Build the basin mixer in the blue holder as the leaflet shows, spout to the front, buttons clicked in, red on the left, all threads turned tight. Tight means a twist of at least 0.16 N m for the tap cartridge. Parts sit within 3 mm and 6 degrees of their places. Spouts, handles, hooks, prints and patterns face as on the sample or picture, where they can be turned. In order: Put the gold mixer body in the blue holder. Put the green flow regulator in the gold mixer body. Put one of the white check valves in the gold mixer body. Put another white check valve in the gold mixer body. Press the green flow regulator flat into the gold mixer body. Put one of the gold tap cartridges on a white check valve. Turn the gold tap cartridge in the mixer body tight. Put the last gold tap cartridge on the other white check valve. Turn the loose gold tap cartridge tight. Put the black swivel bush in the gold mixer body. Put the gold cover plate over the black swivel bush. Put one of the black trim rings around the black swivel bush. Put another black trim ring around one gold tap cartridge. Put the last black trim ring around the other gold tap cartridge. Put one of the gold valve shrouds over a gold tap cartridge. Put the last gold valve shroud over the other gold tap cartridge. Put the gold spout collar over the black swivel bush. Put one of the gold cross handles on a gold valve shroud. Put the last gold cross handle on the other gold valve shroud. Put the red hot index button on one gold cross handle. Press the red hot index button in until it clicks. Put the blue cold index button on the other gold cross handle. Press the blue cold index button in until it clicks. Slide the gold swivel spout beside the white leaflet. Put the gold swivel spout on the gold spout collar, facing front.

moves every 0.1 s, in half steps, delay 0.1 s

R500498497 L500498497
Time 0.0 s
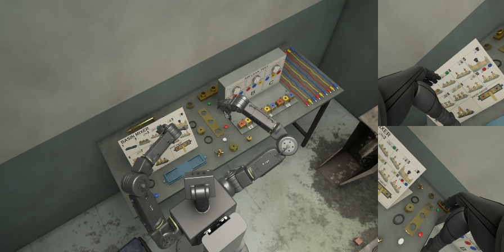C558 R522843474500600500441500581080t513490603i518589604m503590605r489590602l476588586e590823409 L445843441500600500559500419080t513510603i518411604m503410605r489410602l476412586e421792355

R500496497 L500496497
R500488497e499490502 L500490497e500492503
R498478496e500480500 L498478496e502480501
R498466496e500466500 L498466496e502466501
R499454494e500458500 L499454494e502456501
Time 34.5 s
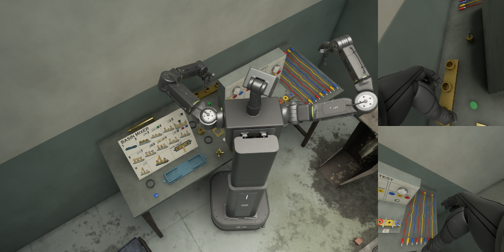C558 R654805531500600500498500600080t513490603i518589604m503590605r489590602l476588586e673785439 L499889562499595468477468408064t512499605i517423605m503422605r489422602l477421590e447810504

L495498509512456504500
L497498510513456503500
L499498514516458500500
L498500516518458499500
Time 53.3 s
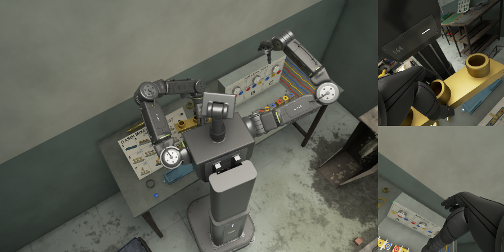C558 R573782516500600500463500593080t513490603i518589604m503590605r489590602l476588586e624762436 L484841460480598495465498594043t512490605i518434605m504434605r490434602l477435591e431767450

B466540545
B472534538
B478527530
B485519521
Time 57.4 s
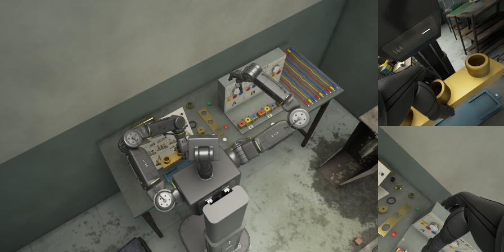C558 R537815498500600500448500585080t513490603i518589604m503590605r489590602l476588586e601795428 L459874428482598492449498586043t513490605i518434605m503434605r490434602l477435592e408800409

L501554496e506534518
L502568497e512542523
L504578495e514548524
L504582495e514554524
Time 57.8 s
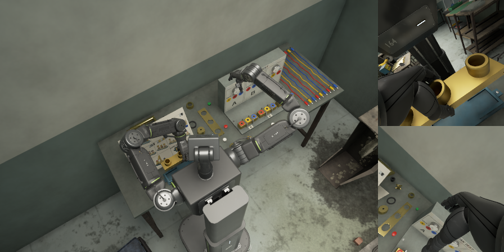C558 R537815498500600500448500585080t513490603i518589604m503590605r489590602l476588586e601795428 L460881428481598491449498586043t513490605i518434605m503434605r490434602l477435592e409805412

L504584495t505451478m501515496r500506499l500502500e515554522
L504584495e506568518
L504582495e506574515
L504580495e506576512
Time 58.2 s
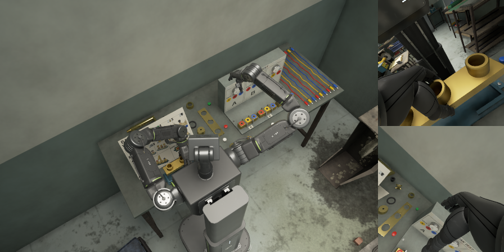C558 R537815498500600500448500585080t513490603i518589604m503590605r489590602l476588586e601795428 L460899428481598491450498586043t513490605i518434605m504434605r490434602l477435592e411815416

L504568495e510558510
L504552495e515542507
L502526497e511522506
L501508496e506510502
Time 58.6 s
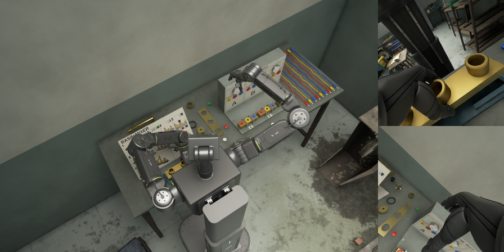C558 R537815498500600500448500585080t513490603i518589604m503590605r489590602l476588586e601794428 L460912428481598491449498586043t514490605i518434605m504434606r490434602l477435592e412827417

Le502500501
hold
hold
hold
L500492500502500501500
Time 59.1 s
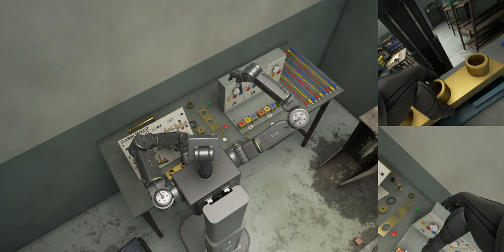C558 R537815498500600500448500585080t513490603i518589604m503590605r489590602l476588586e601795428 L461915428481598492450498586043t514490605i518434605m504434606r490434602l477435592e412828417

L499494502
L499494504503502502500
L500496503e498510499
L500498503
L501502498
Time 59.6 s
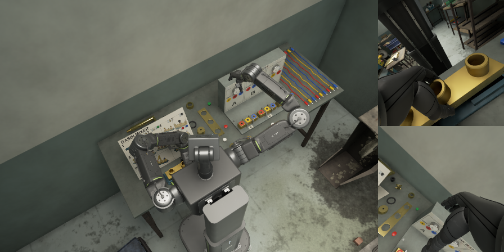C558 R537815498500600500448500585080t513490603i518589604m503590605r489590602l476588586e601795428 L460916429480598493450496587043t514490605i518434605m504434606r490434602l477435592e413829418

L500502497
L501502496
L500502497
L500504497
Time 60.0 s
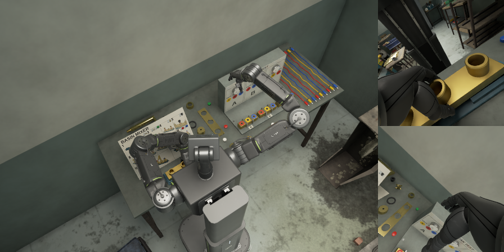C558 R537815498500600500448500585080t513490603i518589604m503590605r489590602l476588586e601795428 L460917429480598493450496587043t514490605i518434605m504434606r490434602l477435592e412831417

L500504497
L500506497
L500506500
L501504498
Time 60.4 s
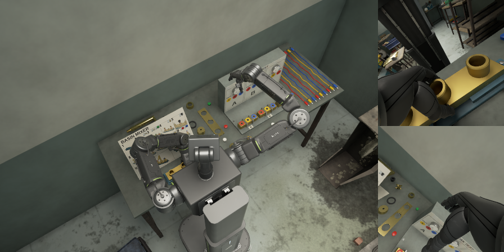C558 R538815498500600500448500585080t513490603i518589604m503590605r489590602l476588586e601795429 L460920429480598493451496587043t513490605i518434605m504434606r490434602l477434592e413833417

hold
L500500497
R500498497
hold
L500492497
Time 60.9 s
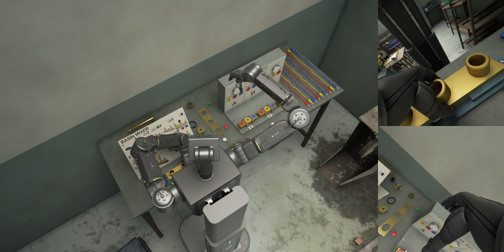C558 R538815498500600500448500585080t513490603i518589604m503590605r489590602l476588586e601795429 L460920429481598493451497587043t513490605i518434605m504434605r490434602l477434592e413834417

hold
hold
R499498494
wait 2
L500500497t502468492i499517497m500510498r500504500l500502500
Lt500494500i500503500m500502500r500501500l500501500
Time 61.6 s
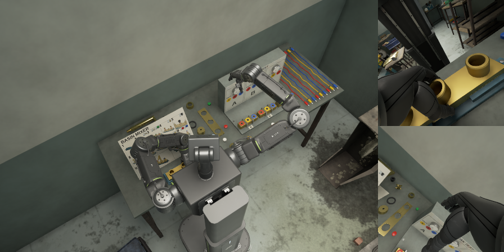C558 R537815498500600500448500585080t513490603i518589604m503590605r489590602l476588586e601795428 L460920429480598493451497587043t513490605i518434605m504434606r490434602l477434592e413834417

Lt500501500i500499500m500499500r500499500l500499500
Lt500501500i500498500m500498500r500498500l500498500
Lt500501499i500498500m500498500r500497500l500497500
L498500499t500501499i500497500m500497500r500497500l500497500
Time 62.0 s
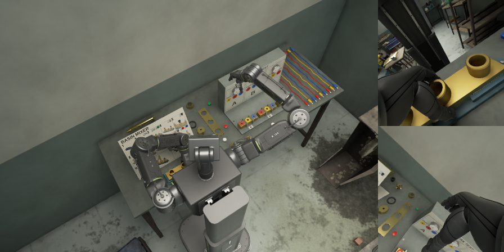C558 R538815498500600500448500585080t513490603i518589604m503590605r489590602l476588586e601795429 L461920429480598493450496587048t513493605i518432606m504432606r490432602l477433592e413834417

Lt500506499i500493500m500493500r500493500l500493500
Lt500508500i500488500m500489500r500488500l500489498
Lt500511500i500485500m500485500r500485500l500487496
Lt500510500m500486499r500487500l500489495
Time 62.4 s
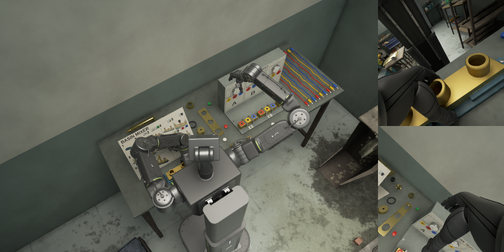C558 R538815498500600500448500585080t513490603i518589604m503590605r489590602l476588586e601795429 L460920429480598493450496587060t513498604i518425606m504425606r490425602l477425592e413834417

Lt499506500i500493499m500492499r500492500l499494497
Li500499500m500498500r500498500
Li500501500m500502500r500502500
Ll500501501
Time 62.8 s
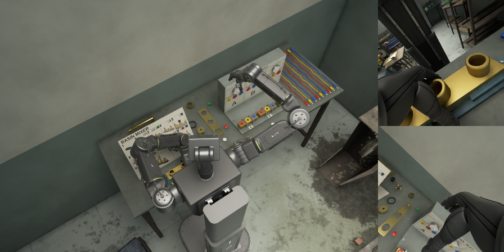C558 R538815498500600500448500585080t513490603i518589604m503590605r489590602l476588586e601795429 L460921429480598493450496587080t513507604i518413605m504413605r490413602l476415587e413834417

hold
Ll500501500
Li500497499
Ll500499500
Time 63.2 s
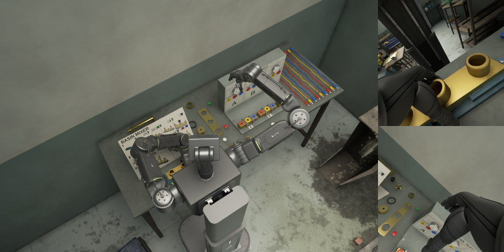C558 R538815498500600500448500585080t513490603i518589604m503590605r489590602l476588586e601795429 L460920429480598493450496587077t512507604i518418606m504415605r490415602l477417588e413834417

L500490497
L500470497
L500444497
L498412496e483440492
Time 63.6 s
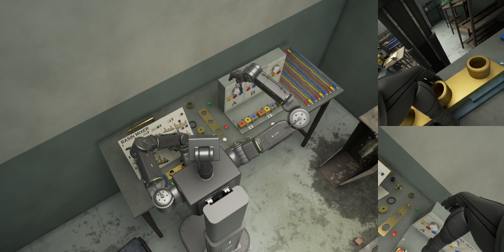C558 R538815498500600500448500585080t513490603i518589604m503590605r489590602l476588586e601795429 L461918429480598493450496587077t512507604i518418606m504415605r490415602l477415588e413833417

L498398496e480432489
L498404496e488434490
L500428497
L500460497
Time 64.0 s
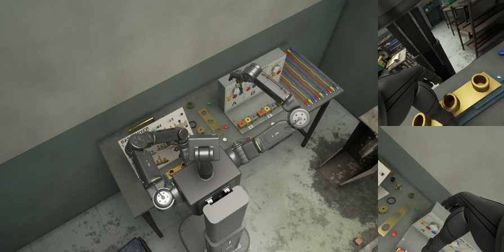C558 R538815498500600500448500585080t513490603i518589604m503590605r489590602l476588586e601795429 L460902429480598494450496587077t512507604i518418606m504415605r490415602l476415587e409822416

hold
hold
hold
hold
hold
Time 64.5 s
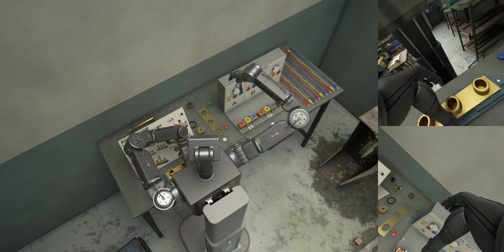C558 R538815498500600500448500585080t513490603i518589604m503590605r489590602l476588586e601795429 L460899429480598493450496587077t512507604i518418606m504415605r490415602l476415587e409819415

hold
L498500499
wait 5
Ri501500500r500487501l500496502
Ri502500500m501500500r500463494l502476506
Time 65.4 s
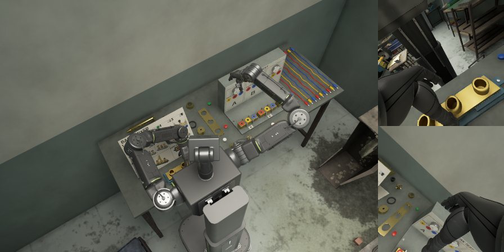C558 R538815498500600500448500585080t513490603i518589604m503590605r489590602l476588586e601795429 L460899429480598493450496587077t512507604i518418606m504415605r490415602l476415587e409819415

Rm502500500r502447471l505451493
Rr502458456l506450469
Rr502482463l504470462
Rr501496482l501493472
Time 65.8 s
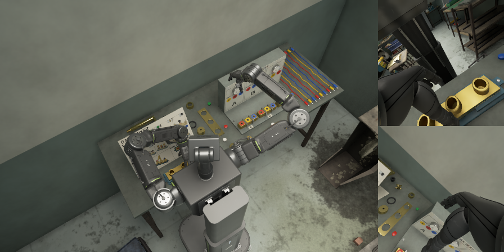C558 R538815498500600500448500585080t513490603i520589604m505590605r491534569l482534571e601795429 L460899429480598493450496587077t512507604i518418606m504415605r490415602l476415587e409819415

Rr500500496l500500488
Rr500500496l501500496
R499508502500498500500l500500497
R494540513498492499500l500500499
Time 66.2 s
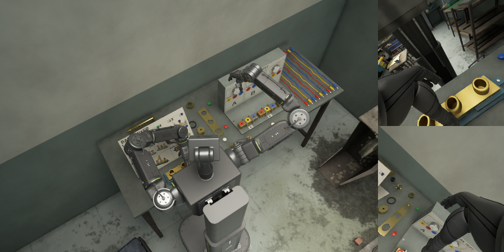C558 R538815498500600500448500585080t513489603i520589604m505590605r492534557l482532551e601795429 L460899429480598493450496587077t512507604i518418606m504415605r490415602l476415587e409819415

R483592530497482498500e505554548
R465650541495472496500e505588571
R440700539495458496500e497622587
R411728521498448496500e484642590
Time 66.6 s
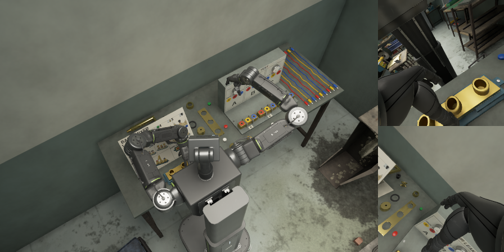C558 R534832503501600498438503579080t513489603i520589604m505590605r492534556l482532551e601802435 L460899429480598493450496587077t512507604i518418606m504415605r490415602l476415587e409819415

R387732491500440500500e471656584
R372710462503440502500e461652571
R377670445505446507500e460632550
R402618447505458507500e461596536
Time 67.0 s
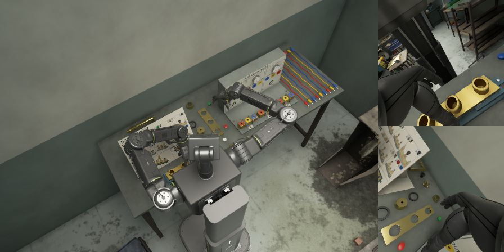C558 R516871503503600498416504554080t513489603i520589604m505590605r492534556l482532551e598827449 L460899429480598493450496587077t512507604i518418606m504415605r490415602l476415587e409819415

R440564463503476505500
R472526480
R492506491
hold
